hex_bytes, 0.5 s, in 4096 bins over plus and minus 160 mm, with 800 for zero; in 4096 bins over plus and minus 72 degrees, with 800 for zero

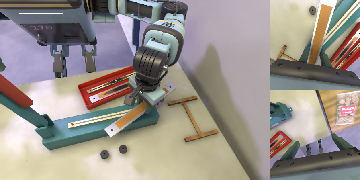R -457 394 374, 0 100 0, -100 0 -8, 110. L 53 509 319, 1 100 1, -65 0 76, 35. Base. Camera 636, 3 79 61, 100 -4 0

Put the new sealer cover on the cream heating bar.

800800800800800800000AF59E87FA800806A17BAB800800800
